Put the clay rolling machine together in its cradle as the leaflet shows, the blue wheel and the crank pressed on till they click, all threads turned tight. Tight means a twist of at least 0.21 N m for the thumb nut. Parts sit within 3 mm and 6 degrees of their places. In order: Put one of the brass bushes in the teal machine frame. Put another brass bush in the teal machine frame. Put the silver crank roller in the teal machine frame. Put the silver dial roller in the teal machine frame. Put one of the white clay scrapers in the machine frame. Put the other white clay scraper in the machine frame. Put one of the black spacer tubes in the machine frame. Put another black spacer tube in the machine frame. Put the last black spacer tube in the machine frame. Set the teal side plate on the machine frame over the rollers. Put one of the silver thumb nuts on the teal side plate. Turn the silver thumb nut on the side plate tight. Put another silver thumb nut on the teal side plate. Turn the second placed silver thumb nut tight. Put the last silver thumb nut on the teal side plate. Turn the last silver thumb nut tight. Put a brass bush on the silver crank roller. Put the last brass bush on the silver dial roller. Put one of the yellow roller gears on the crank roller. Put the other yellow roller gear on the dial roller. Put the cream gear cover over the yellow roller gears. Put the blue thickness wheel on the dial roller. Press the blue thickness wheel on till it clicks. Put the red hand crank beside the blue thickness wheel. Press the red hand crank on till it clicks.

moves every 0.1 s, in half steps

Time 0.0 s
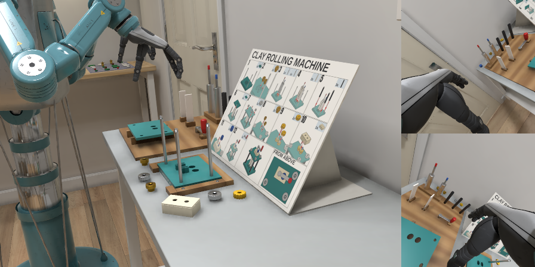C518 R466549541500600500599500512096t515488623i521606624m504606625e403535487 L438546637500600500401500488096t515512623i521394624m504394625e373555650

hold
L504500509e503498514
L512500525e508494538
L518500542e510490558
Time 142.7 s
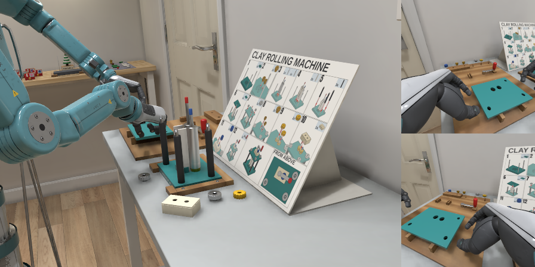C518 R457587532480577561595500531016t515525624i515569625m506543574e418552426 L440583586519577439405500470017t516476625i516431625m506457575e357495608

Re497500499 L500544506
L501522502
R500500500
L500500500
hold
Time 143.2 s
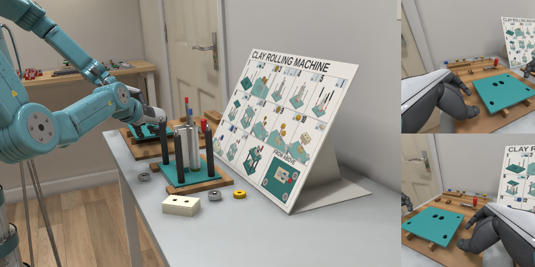C518 R457587532480577561595500531016t515524624i515569625m506543574e417552426 L440587586520577439405500469017t516476625i516431625m506457575e359500607

hold
R504510509 L509510495
R506518517502500499500 L517518487
R508522521 L520522484
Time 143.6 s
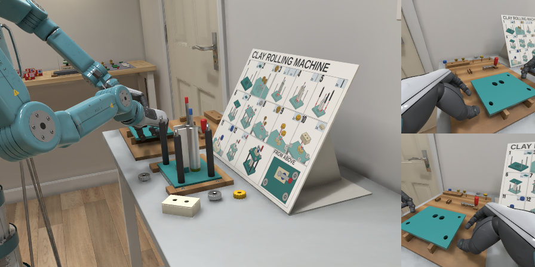C518 R458590534480577561595500531016t515524624i515569625m506543574e417552428 L442590584520577439405500469017t516476625i516431625m506457575e360502607

R508522521 L518520486
R505518519 L517518487
R506514517 L516516492
R506514515 L513516491
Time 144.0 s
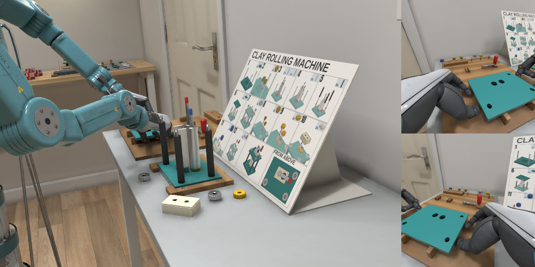C518 R460594538480576561595500531016t515524624i515569625m506543574e418551433 L446594582520577439405500469017t516476625i516431625m506457575e364506605

R505512513 L512512493
R503506507 L509506495
hold
hold
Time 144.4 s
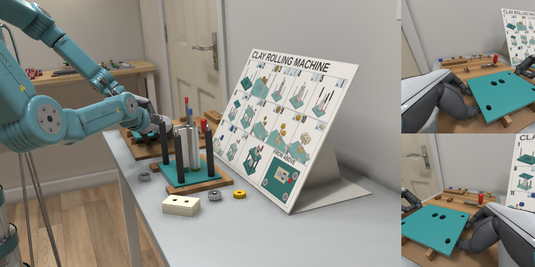C518 R460595540480576561595500531016t515524624i515569625m506543574e418550435 L447595581520577439405500469017t516476625i516431625m506457575e366507604

R499494503 L500494496
R498488507 L502486493498500501500
R498480505 L500480496
R499470503 L501472497
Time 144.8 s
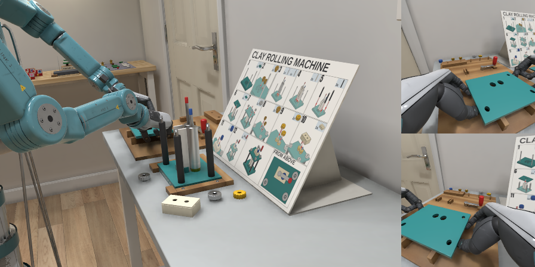C518 R460593540480577561595500531016t514524624i515569625m506543574e418550436 L447593580520577439405500469017t515476625i515431625m506457575e365506605

R499454503t501500500 L501456497t501499500
R501438502e515496494 L503438497
R502428495t502500500e521494488 L505428490i499500500
R505424485 L507426480500500500500
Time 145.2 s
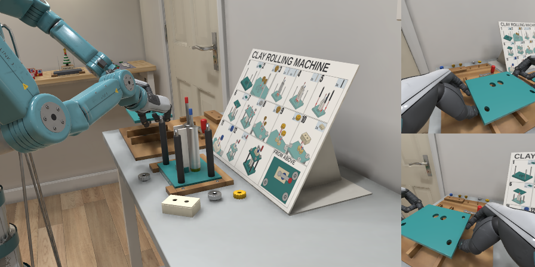C518 R461581540481577561595500531016t514525624i515569625m506543574e421550434 L448581580520576439405500469017t514476625i515431625m506457575e363497607

R513432467 L514434465
R521442453i500500501 L521444449
R525452443 L526454439t502500500
R528458438t502499500 L528460434500500500500
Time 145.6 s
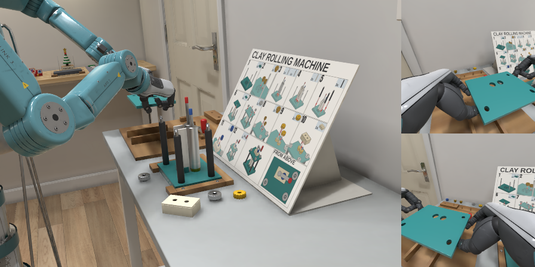C518 R465569530481577561595500531017t515525624i515570626m506543574e425549426 L452569570520577439405500469017t514476624i514431625m506457575e364490608

R529462435 L529464431i501500500
R526464434501498502500e528484440 L529464431t503500500
R526464434 L527464430
R529464435500498500500i500500499 L528464429500498500500
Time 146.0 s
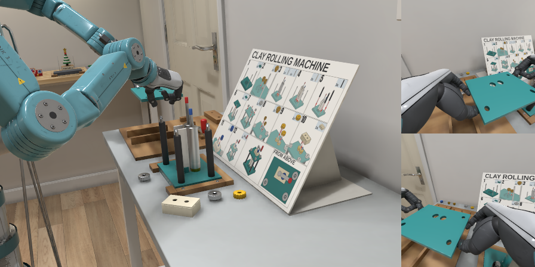C518 R472561514480577561595500531017t515524624i515569626m506543574e430546413 L458560554520577439405500468017t515476624i515431625m506457575e369490607

R529462435 L529464431e541498489
R529462435 L529464431e544494487
R529462435 L529464431e547496484
R527464436t503500501 L529466431e549498481
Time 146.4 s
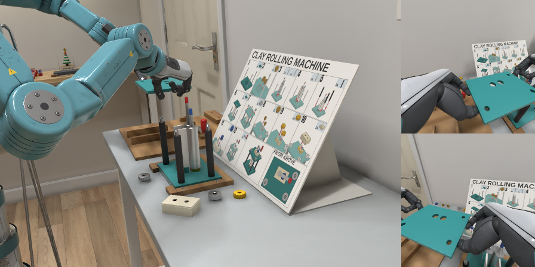C518 R478553500480577561595500532017t515524624i515569625m506543574e434541401 L464553540520577440405500468017t515476624i515431626m506457575e378489605

R528466434500498500500 L528468429e552498478
R527470432t501504500i500497500 L528472427e556500472
R528478429t501509498i501492499m500500497 L529480425e560504466
R528484427 L529486425e560508462
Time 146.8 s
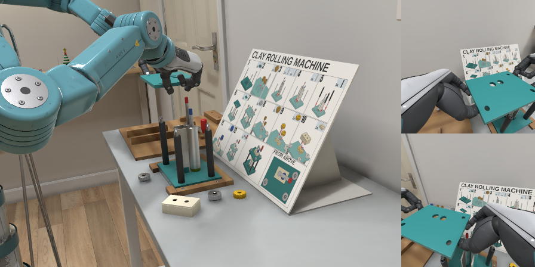C518 R484548485480577561595500532010t515529624i515565625m507543572e435534389 L470548525520577439405500468017t515476624i515431625m506457575e390489599

R526492428t501504499i501496499m500500497 L528492423i500500499e559512458
R525496426t500499500i501500500m500500497 L528496423497498499500e557514454
R523502427t500497500i500502500m500500497 L526502423
R524508433t501497501 L527510430t502498499
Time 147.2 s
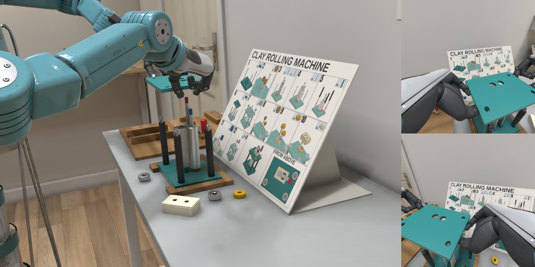C518 R490548469480577561595500532010t514529623i515565625m507543569e433526376 L476548509521576439406500467017t515476624i515431624m506457575e402492590

R515520456t501497501i500502501 L518522452t501492499i500505500m500500498
R507528478m500500501 L510528475t501486497i501511498m500500497
R500520494t501498500i500501500m500500502 L503520492500500500500t502481495i502517495m500500497
Rm500500503 Lt503490497i502511497m500500497
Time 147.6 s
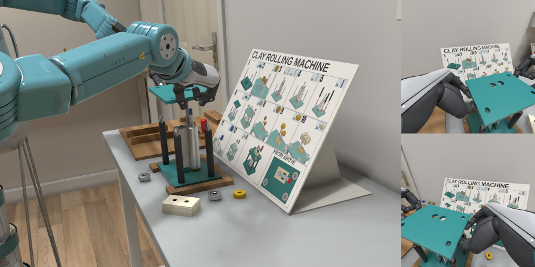C518 R491552464479577561595500532013t514527624i515567625m507543570e430525373 L478552504521576439406500467000t515461621i517444622m506457571e406497584

Ri500501500 L499502498t501501500i500501500m500500497
Lt500508502i499494502m500500497
R501500502 Lt500509503i499493503m500500497
Rm500500501 Lt500507502i499493502m500500497
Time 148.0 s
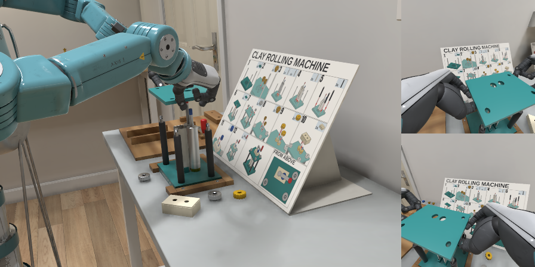C518 R491553464479577561595500532014t514526624i515568625m507543571e430525373 L478552504521576439406500467004t514467623i516439624m506456567e406497584

Lt501506501i500494501m500499498
Lt501505501m500499500
Li500496501m500500502
R501502502499500503500 L502502499499500503500t501503501m500501503
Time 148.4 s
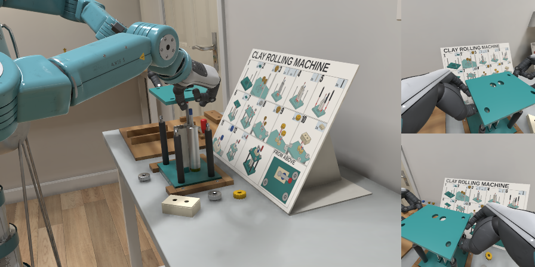C518 R491553464479577561595500532014t514526624i515568625m507543572e430525373 L478552504521576439406500467011t514471623i516435624m507456567e406497584

R503506503498500505500 L504508500497500503500m500501503
R503514503498500505500 L503518501497500503500t502502500m500500503
R501524502 L503528501i500499500e502510495
R499534503498498501500 L500534500m500500502
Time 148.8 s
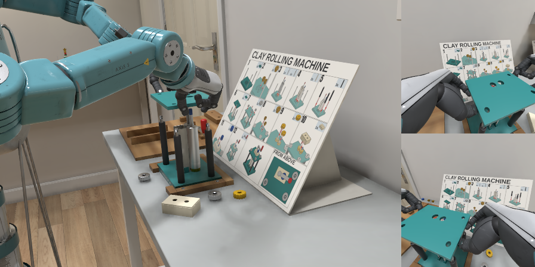C518 R492557465477577560595503532014t514526624i515568625m507543572e431526374 L478557504519576438406497467013t514473623i516433625m507457571e406498583

R498540501 L499538498t501502501
R498540501500500500500 L500540500
R498538501 L500536500
R498528501 L500526500i500499500m500500501
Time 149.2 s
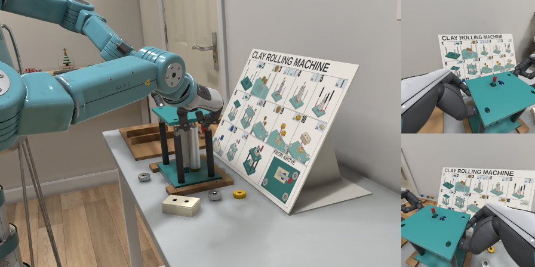C518 R492565465477577559594503533014t514526624i515568625m507543572e429528375 L478565504519576438406497467014t514474624i516433625m507457572e405504582

R500518500 L500516500
R501512502 L499512498
R498510501 L499510498
R498510501 L500510500
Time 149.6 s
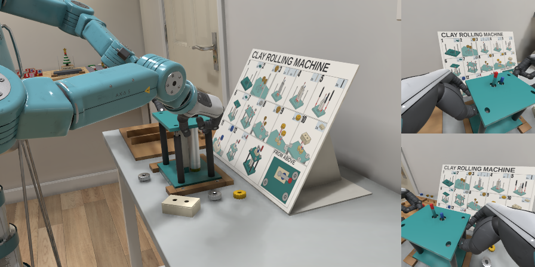C518 R492567465477577559594503533014t514526624i515568625m507543572e429530376 L478568504519576438406497467014t514474624i515432625m507457572e405507581

R498512501 L500512500
R499512503 L500514500
R499514503 L500514500
R501514502 L500514500e502502495
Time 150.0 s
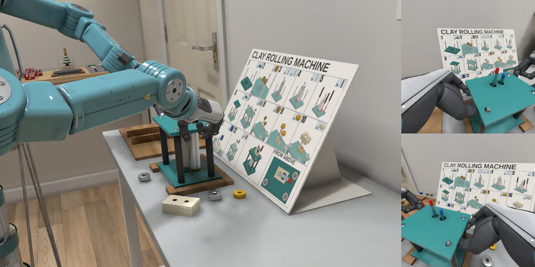C518 R492571465477577559594503533014t514526624i515568625m507543572e428531377 L478571504519576438406497467015t514474624i515432625m507457572e404509581

R500512500 L500512500
R500508500 L502506499
Rt501499501 L500504500
hold
R500500500
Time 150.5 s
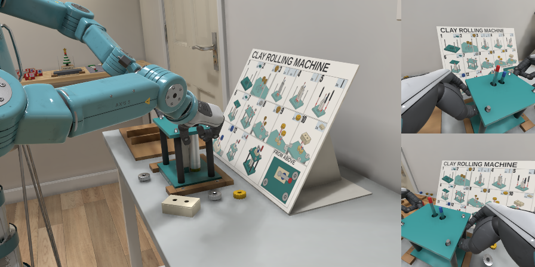C518 R492572465477577559594503533015t515525625i515568625m507543572e428531377 L478572504519576438406497467015t515475624i516432625m507457572e405509580

hold
R501498497m499500501 L499498503
R505488485t500499500i500502500 L495490515t501502500i500498501
R510476470t500496500i500504500m500501502 L490478530t500504500i499496501m500500501
R510468466497500499500t500494500i500506500 L487470537t500506500i499495500m500500502
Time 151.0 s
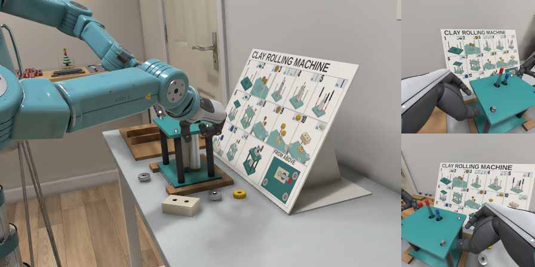C518 R493569461477577559594503533019t515523625i515571625m506544573e428529375 L477569508520576438406497467019t515477625i515429626m507457573e403507583

R509464467495498498500m500500501 L485464538i500496500
R504462471487494494500 L482452541
R499460475479490489500 L477438547i500499500e472442545
R495452476473488485500 L473428551e465430548
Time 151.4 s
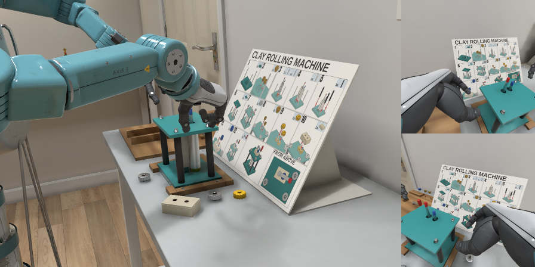C518 R494560454479585548593501537024t515519625i515574625m506543574e430522370 L472558518520576438406497467024t515481625i515426626m507457574e397499592

R493446475470486484500 L470422555
R492442473469486482500 L471424554
R492444473469486482500 L475432546
R494444472470486484500 L481448535
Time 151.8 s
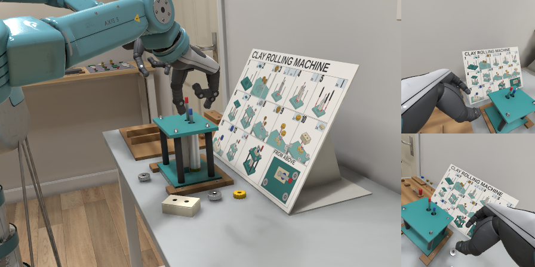C518 R492548447488596526588499547024t515519625i515574625m506543574e432513366 L466542529520576438406497467024t515481625i515426626m507457574e387485601

R494444472470486484500 L488464524
R493448475471488486500 L494482513
R492454479473490487500 L498494505
R495464482480490488500
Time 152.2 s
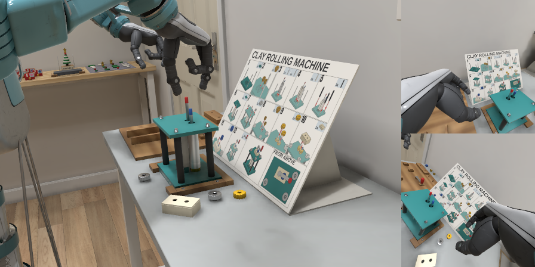C518 R491538441498600505584499554024t515519625i515574625m506543574e435506365 L465539531519576438406497467024t515481625i515426626m507457574e383481603

R498476488486492492500
R498488494
R499496498
hold
hold
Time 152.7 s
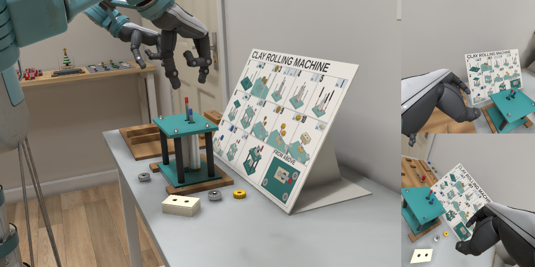C518 R491536440500600501582500557024t515519625i515574625m506543574e436504364 L465539531519576438406497467024t515481625i515426626m507457574e384481603

B500500499
B500497492
B501492480
B502486466
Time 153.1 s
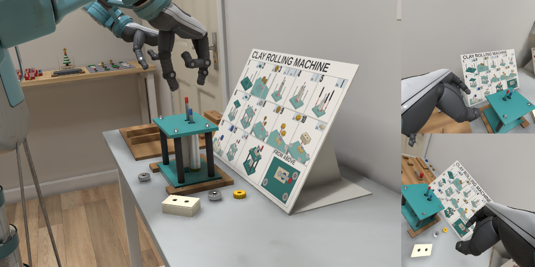C518 R490535435500600500584500554024t515519625i515574625m506543574e433504361 L467539527518576437405497470024t515481625i515426626m507457574e388481601

R503502497500500500500 B502481453
R501502497 B502476443
B501473436
B501472431
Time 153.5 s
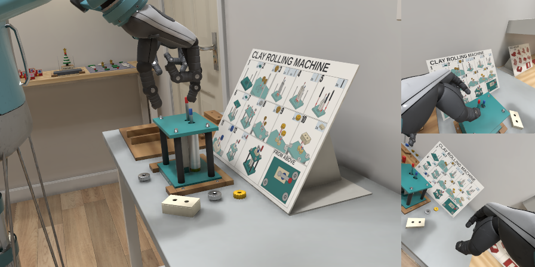C518 R485536399500600500593500536024t515519625i515574625m506543574e417505341 L480539494505576435401497489024t515481625i515426626m507457574e413481585

B502472429
B502472430
B502473435
B501476442
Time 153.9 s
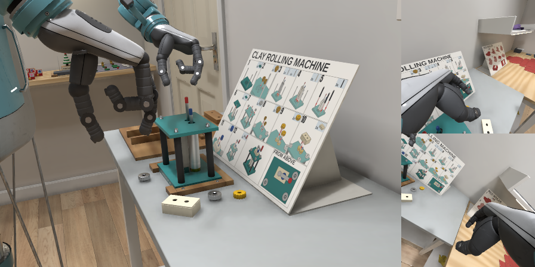C518 R471536363500600501599500516024t515519625i515574625m506543574e391504320 L486539456491576436401497510024t515481625i515426626m507457574e440481559

B501481451
L499500503 B501486463
B501491476
B501496490
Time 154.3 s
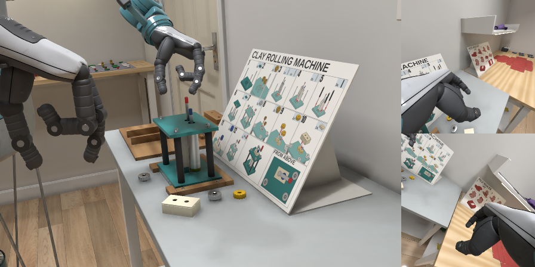C518 R461536347500600501600500506024t515519625i515574625m506543574e375504311 L486539439485576437402497520024t515481625i515426626m507457574e452481542

hold
hold
hold
hold
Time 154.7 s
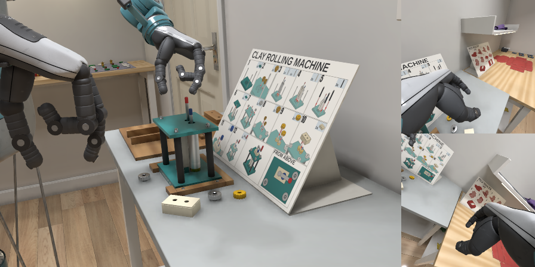C518 R461536347500600500600500506024t515519625i515574625m506543574e375505311 L486539439485576437402497520024t515481625i515426626m507457574e453481542

hold
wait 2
Li500498500
Lt500506501i501491501m499499510
Lt500517501i504480501m498488531
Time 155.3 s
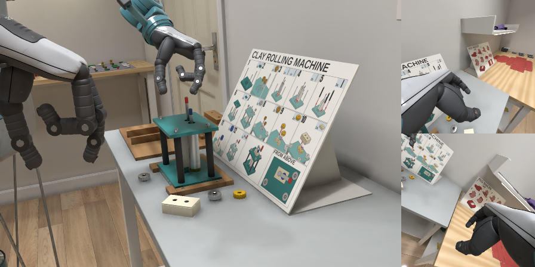C518 R461536347500600500600500506024t515519625i515574625m506543574e375505311 L486539439485576437402497520027t515482625i515423626m506457577e453481542

Lt500526499i506478500m499459546
Lt500524497i506482498m500447538
Lt500516497i505487497m502457518
Lm502474502
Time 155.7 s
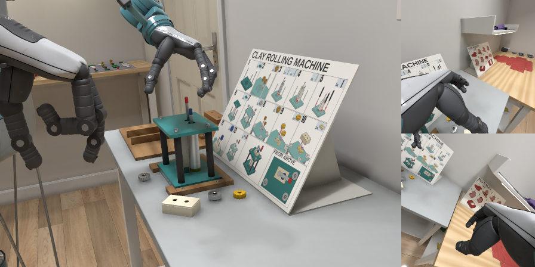C518 R461536347500600500600500506024t515519625i515574625m506543574e375505311 L486539439485576437402497520092t515510623i522398625m506407626e453481542

Lm501487499
hold
Lm500497500
hold
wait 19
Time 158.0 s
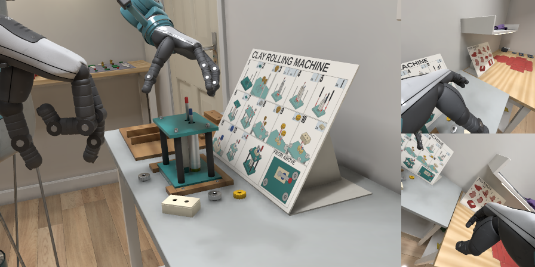C518 R461536347500600500600500506024t515519625i515574625m506543574e375505311 L486539439485576437402497520096t515513623i524394624m507394625e453481542

L499502515505504496500t500491502i500508502m500503500
L500506532510510494500t500486502i500513502m500508500
L502510549513518491500t500484501i500515501m500512500
L501512564519522488500t500488500i500511500m500512500
